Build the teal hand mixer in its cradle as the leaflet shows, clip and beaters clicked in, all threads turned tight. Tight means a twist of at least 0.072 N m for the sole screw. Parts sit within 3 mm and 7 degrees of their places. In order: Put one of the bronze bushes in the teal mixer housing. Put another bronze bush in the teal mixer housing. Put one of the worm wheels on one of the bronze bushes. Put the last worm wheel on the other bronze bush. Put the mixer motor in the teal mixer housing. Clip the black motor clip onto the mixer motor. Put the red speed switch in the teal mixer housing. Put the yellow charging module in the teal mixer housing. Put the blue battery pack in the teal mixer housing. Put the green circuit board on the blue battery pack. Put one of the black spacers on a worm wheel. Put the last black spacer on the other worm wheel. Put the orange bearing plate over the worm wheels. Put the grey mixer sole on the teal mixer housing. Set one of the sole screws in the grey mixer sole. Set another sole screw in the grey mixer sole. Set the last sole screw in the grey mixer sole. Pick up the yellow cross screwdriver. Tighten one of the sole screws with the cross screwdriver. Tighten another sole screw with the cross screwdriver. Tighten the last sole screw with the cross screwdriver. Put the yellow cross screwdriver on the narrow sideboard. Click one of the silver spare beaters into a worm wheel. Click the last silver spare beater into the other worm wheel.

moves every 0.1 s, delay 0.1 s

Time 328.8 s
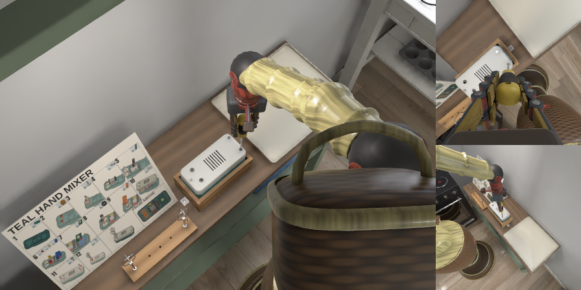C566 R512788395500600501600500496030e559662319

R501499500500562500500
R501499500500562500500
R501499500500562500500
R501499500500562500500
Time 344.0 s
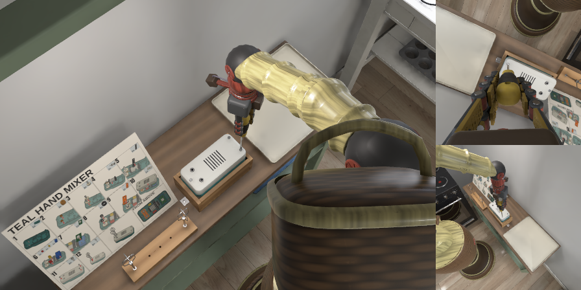C566 R512786396502600499473500404030e558662320

R501498498500442499500
R502498498500442499500
R503498498500443500500
R503498498500443500500
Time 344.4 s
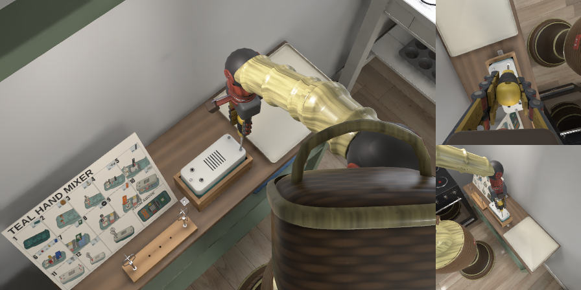C566 R512786396503600502553500415030e559662319

R503498498500442499500
R503498499501442499500
R503498499501442499500
R503498499500443500500
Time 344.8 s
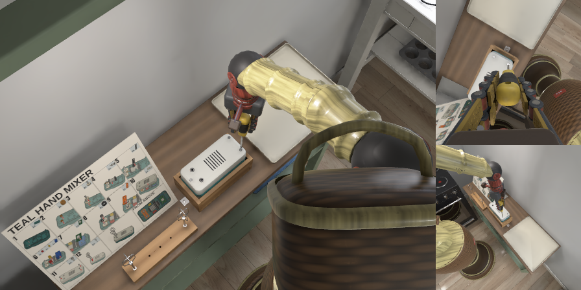C566 R512786395501600503598500481030e560661317

R503498499500443500500
R503499500500442499500
R503499501501442499500
R502498501501446499500
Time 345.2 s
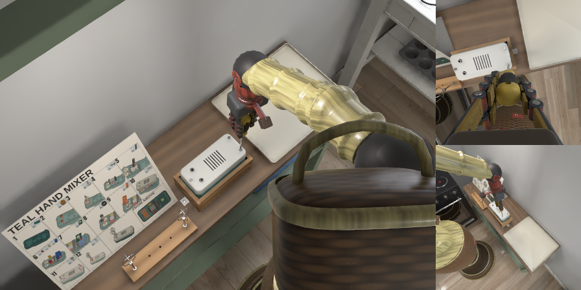C566 R513786395499600503580499559030e561661317

R502498500501465500500
R502498499500486500500
hold
hold
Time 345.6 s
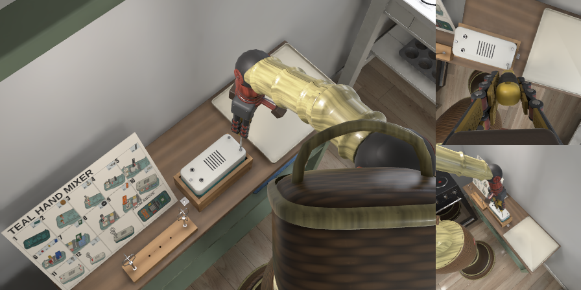C566 R513786395497600502550499587030e561661317

R502498499500502500500
R502500498
R502505498
R501510499500502500500
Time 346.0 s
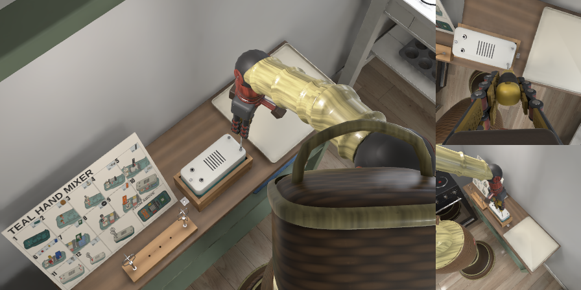C566 R513786395498600502551499586030e561661317

R501508499500521500500
R500502499500543500500
R501500498500555500500
R501500498500557501500
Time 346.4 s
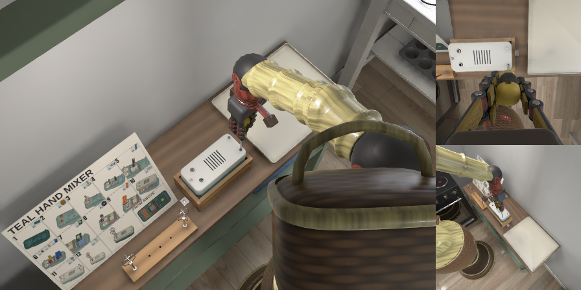C566 R513789395499600503580499560030e560662318

R501500499500558501500
R501500499499558501500
R501500499499558501500
R501500499500559501500
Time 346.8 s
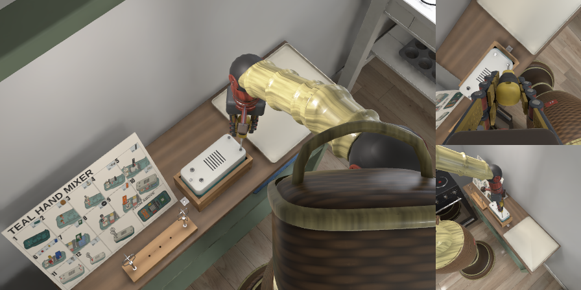C566 R512789395501600502598500482030e559662319

R500500499500559500500
R500500499499558500500
R501500500499558501500
R502500500500558501500
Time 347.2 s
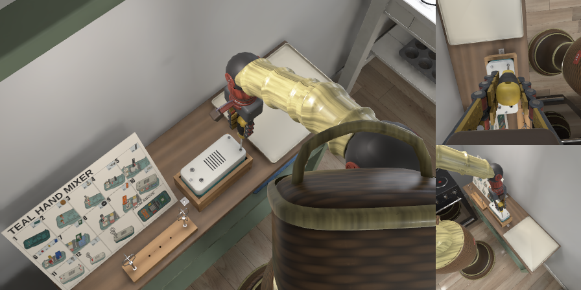C566 R512789395503600501553500415030e558662320

R502500500500558501500
R502500500500558501500
R502500500500559501500
R502500500500555501500
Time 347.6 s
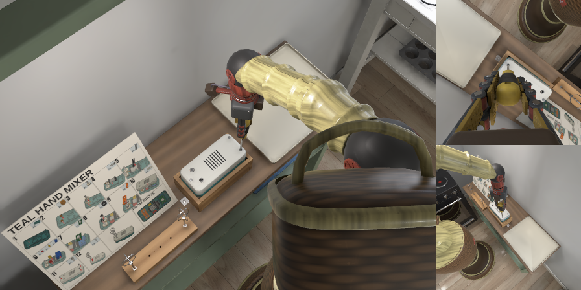C566 R512789396502600499474500404030e558663321

R501500500500535500500
R501500500500514500500
hold
R502500499
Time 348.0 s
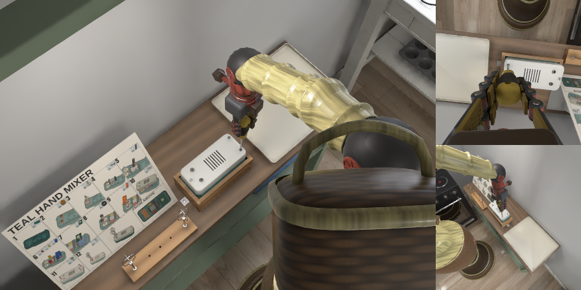C566 R512789396502600498437500423030e558663322

R502499499
R502493499
R502487499500496500500
R501487499500476500500
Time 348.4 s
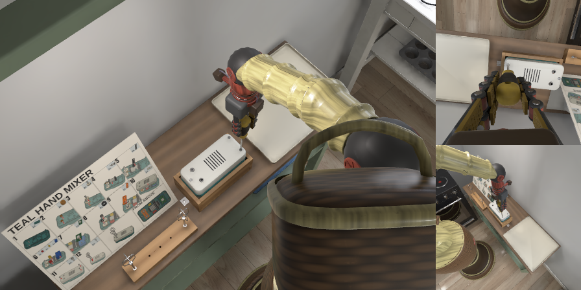C566 R512788396502600498437500423030e558663321

R501493498500453500500
R501497498500440499500
R501498498500438499500
R501498498500439500500
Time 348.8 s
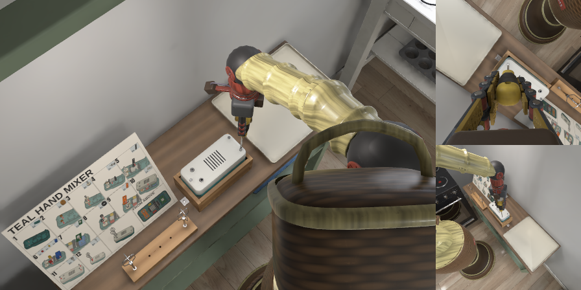C566 R512786396503600500498500400030e559662320

R502499498500439500500
R503498498500438500500
R503498498501438499500
R503498498501438499500
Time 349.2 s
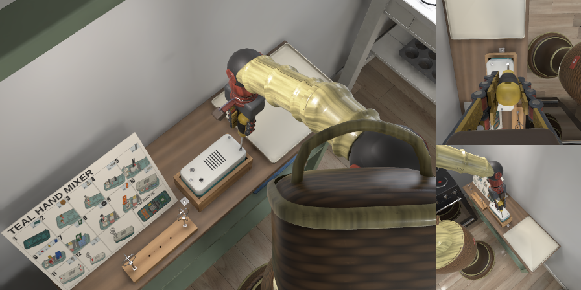C566 R512786395502600501576500435030e559662318

R503498498500438499500
R503498499500438499500
R503498500500438500500
R503499500500438500500
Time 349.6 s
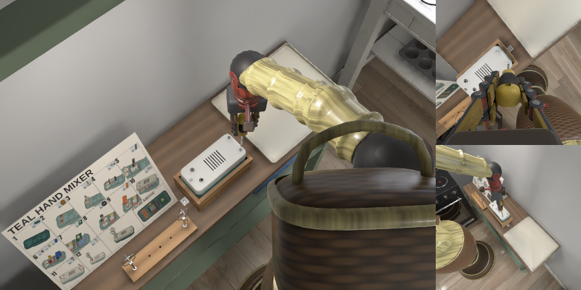C566 R513786395500600503598499518030e560661317

R503498500501438499500
R502498500501438499500
R502498500501438499500
R502499501500438500500
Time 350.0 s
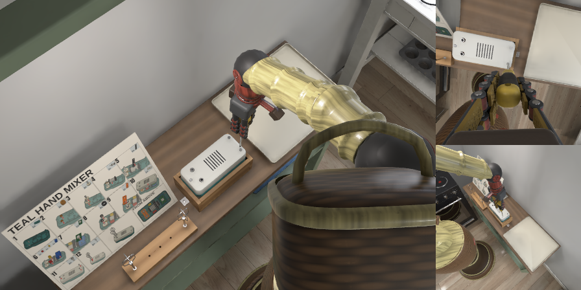C566 R513785395498600502548499588030e561661317

R502499501500438500500
R501498501501438499500
R501498501501438499500
R501498500501438499500
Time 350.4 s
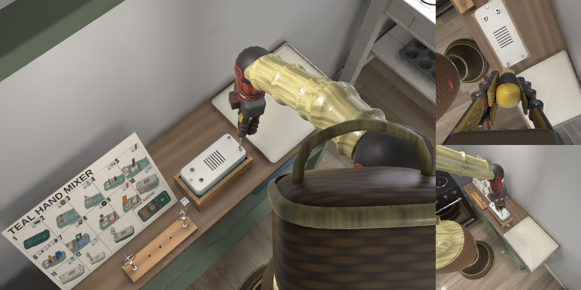C566 R513786396498600500463499593030e561661318

R501498500500442500500
R501498500500463500500
R501498500500485500500
hold
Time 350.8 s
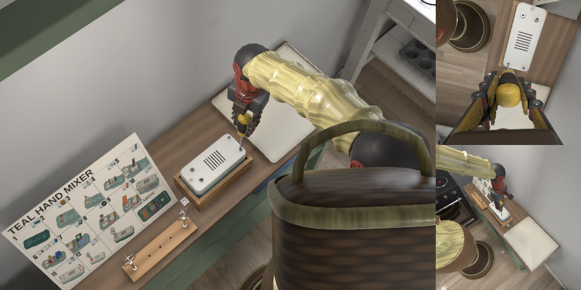C566 R513786396498600498414499550030e560662319

hold
R501499497500502500500
R501502496500503501500
R501507499499501501500
